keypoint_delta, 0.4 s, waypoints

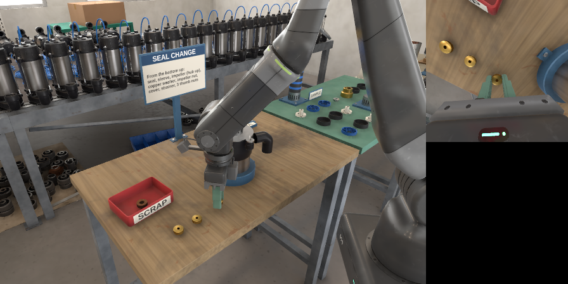R 10 502 601, 0 100 0, 20 0 98, 22. Camera 534, 0 49 87, 100 1 0

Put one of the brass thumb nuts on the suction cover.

R480422525520499523482500474
